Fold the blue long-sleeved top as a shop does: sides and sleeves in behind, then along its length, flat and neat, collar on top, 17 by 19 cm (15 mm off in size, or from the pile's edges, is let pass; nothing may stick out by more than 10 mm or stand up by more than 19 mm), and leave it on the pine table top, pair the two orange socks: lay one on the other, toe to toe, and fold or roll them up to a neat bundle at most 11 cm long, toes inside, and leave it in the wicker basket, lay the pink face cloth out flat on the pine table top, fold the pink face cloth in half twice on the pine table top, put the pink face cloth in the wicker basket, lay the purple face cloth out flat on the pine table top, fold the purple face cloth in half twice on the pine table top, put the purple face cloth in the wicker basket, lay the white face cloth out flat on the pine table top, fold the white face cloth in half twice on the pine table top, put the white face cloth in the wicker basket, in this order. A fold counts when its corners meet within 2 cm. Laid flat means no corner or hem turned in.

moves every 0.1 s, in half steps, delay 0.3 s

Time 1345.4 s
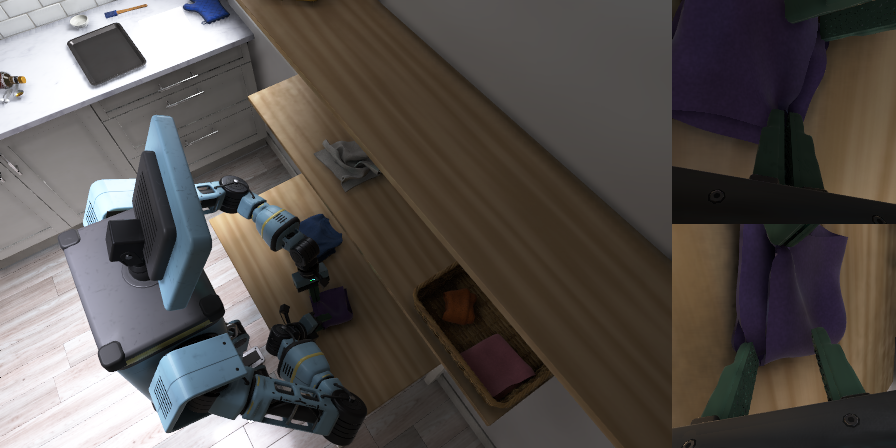C559 R481850366559567545553425541045e492782286 L473850384512591461409495460002e406790454

hold
R497492500
R495486496
R495482496
R500476497
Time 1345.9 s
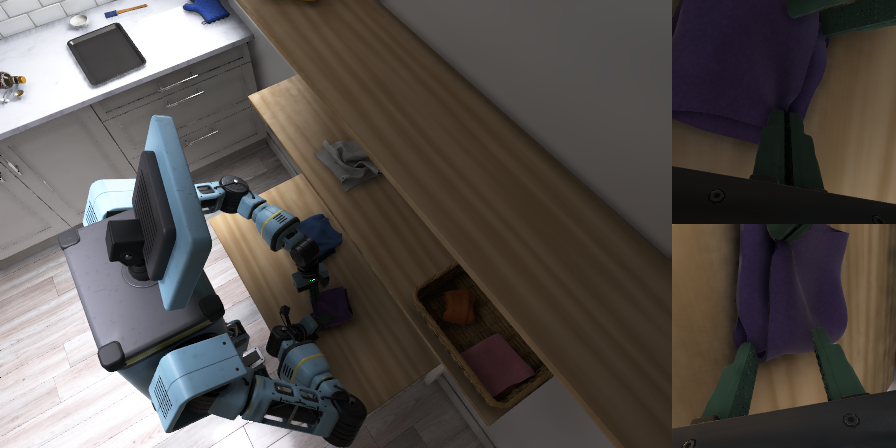C559 R481850365559567545553426541045e492782285 L473850384512591461409495460002e406790453

R516470501
R531470505
R529488506
R524508505
R512518503
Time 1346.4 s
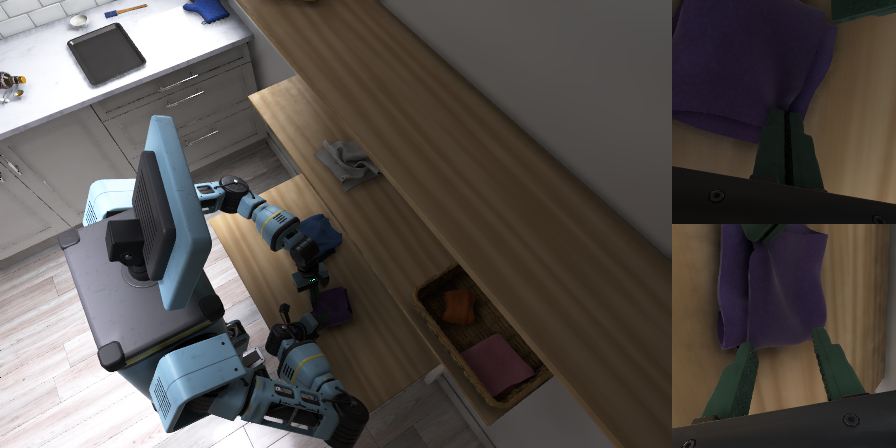C559 R483844365559567545553426541045e493780283 L473850384512591461409495460002e406790453

R503518500e500504507
R497518500
R498516501
R500516500
R500514500
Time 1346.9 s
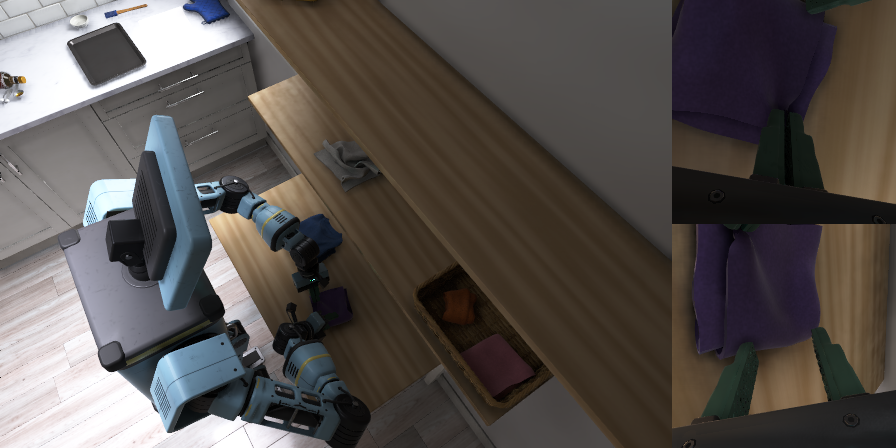C559 R487846366559567545553426541045e494778283 L473850384512591461409495460002e406790453

R500508500
hold
hold
L497500500500500500510
L496500498
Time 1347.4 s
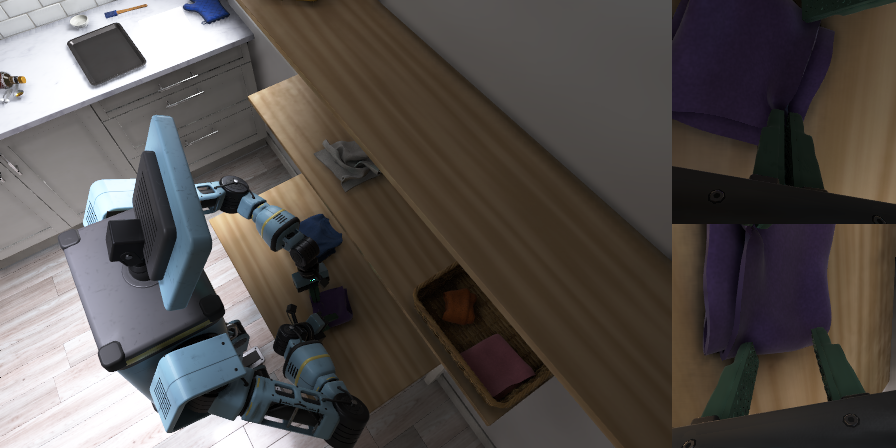C559 R487849366559567545553426541045e494780284 L473850384512591461409495460002e406790454

R500502500 L496502498
L496502498500500500506
L493500498
L492500496500500500505
L492502496
L490502497
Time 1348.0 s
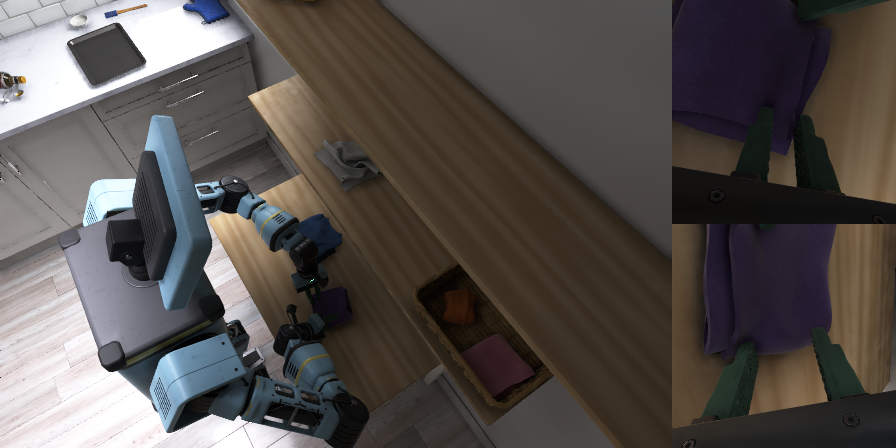C559 R487850366559567545553426541045e493780284 L472850384512591461409495460018e405791454

L488502497
L485502496
L486502495
L488502497
L493506498e498498504
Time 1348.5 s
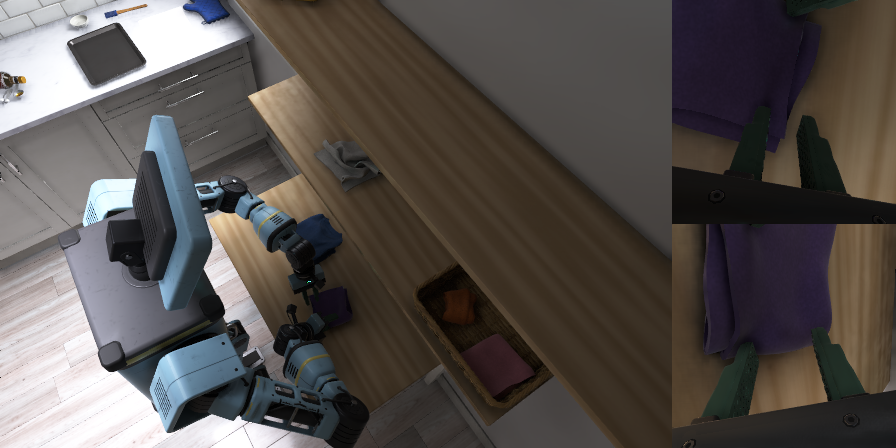C559 R487850366559567545553426541045e493780284 L469851383512591461409495460023e404791454

R500500500 L498508501
R500494500500502500500 L501498502
R499488498 L501484504
R497484500500502500500 L500474507
R498480501500502500500 L500472510
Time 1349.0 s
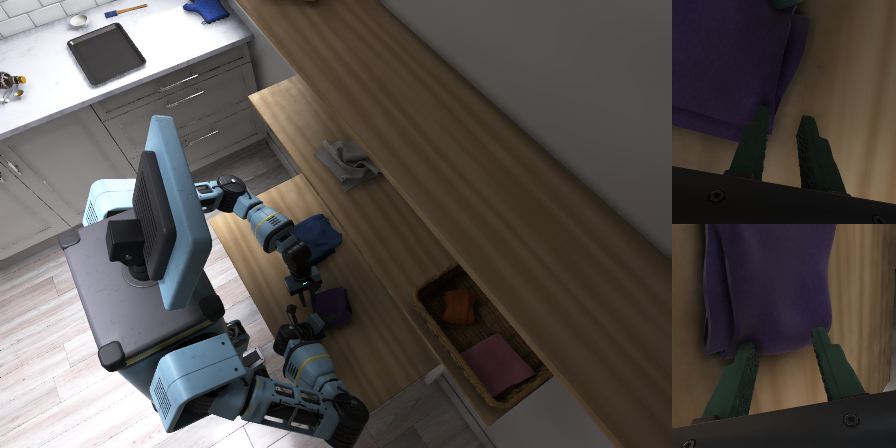C559 R487850366559567545553426541045e493780284 L467852382512591461409495460023e403792455

R498480501500504500500 L501478519500498500500
R498482501500508500500 L503484528500496500500
R495482506500508500500 L501488539500496500500
R495484506500508500500 L499490550500496500500
R494484509500508500500 L500494562500496500500
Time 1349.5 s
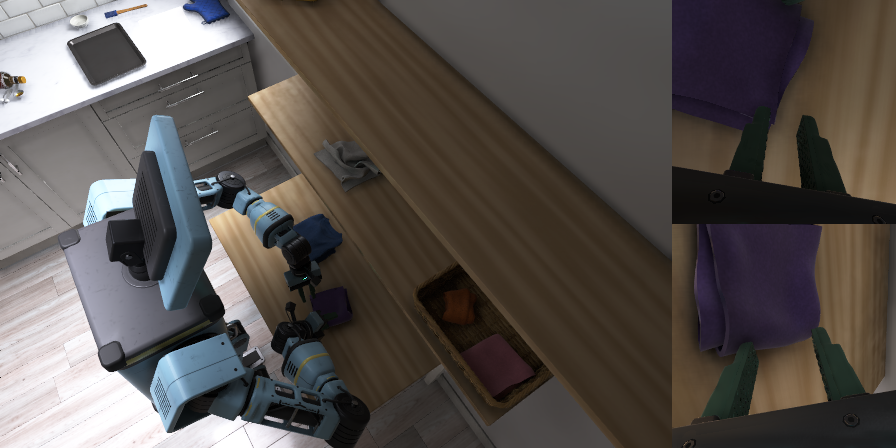C559 R486845366560567544554426540045e494779284 L467846385513591461409495459023e403789458

R494484509500506500500 L500496564500496500500
R496490505500504500500 L501496542
hold
hold
hold
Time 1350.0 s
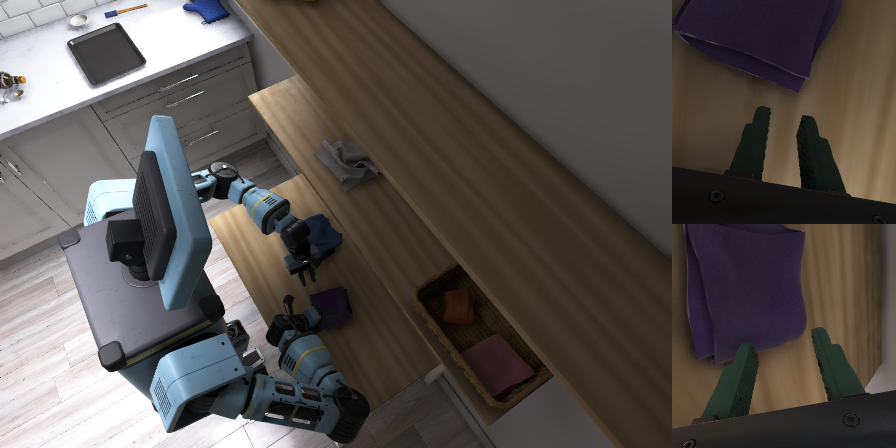C559 R485841367563567539557426535045e494780287 L467844399514591462411495455023e397786466

R491500501500502500500e501502512 L498500501500498500514
R484500502500506500500 L498498504500498500527
R480500503500506500500 L496498505500500500500
R478500501500506500500 L498496504500502500524
R480500500500506500500 L498496504
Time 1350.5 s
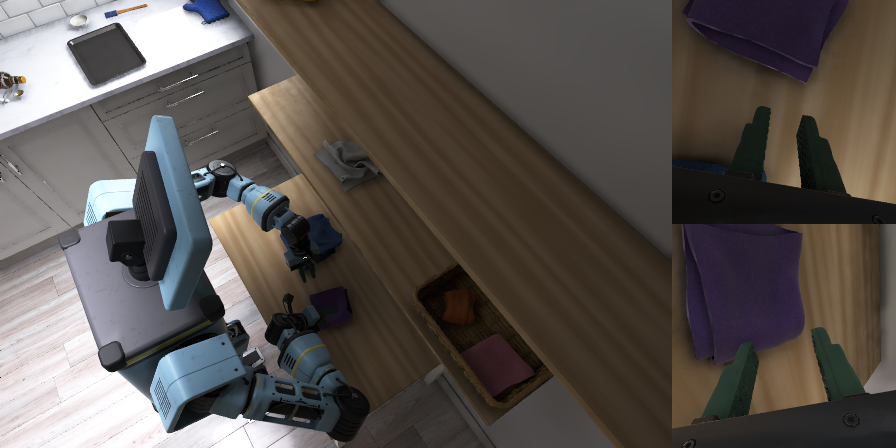C559 R484840368563567538557426535045e494780289 L467843401514591462411495455026e396786466

R483500500500506500500
R488500501 L498500501
hold
hold
L500500500
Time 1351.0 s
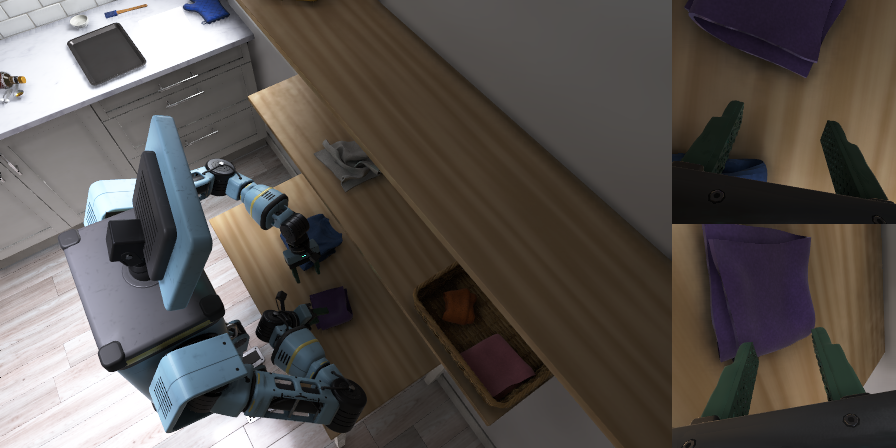C559 R479840368566567535559426531045e493785294 L466843402514591462411495455064e395785467

R504502505
R523502528498502504500
R539504551498506507500
R543508555496506508500e508488539
R535510548496506508500e507488537
R525508534496506508500
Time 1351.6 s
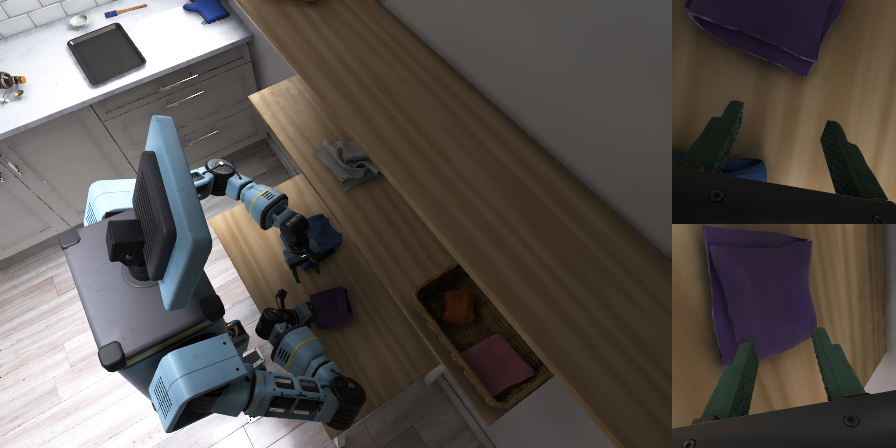C559 R479840369565567534560426531045e493785295 L466843402514591462411495455064e395785467

R517510520496506508500
R510516510498504507500
R504522505499504506500
R500528500498504504500
R502528499498504504500
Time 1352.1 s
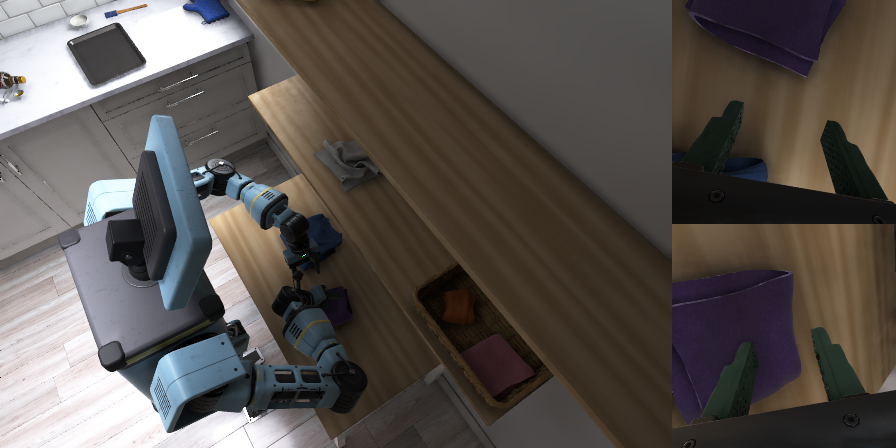C559 R489843382562574527568433530045e494783304 L466842402514591462411495455064e395785467

R499518498
hold
hold
hold
R500502493
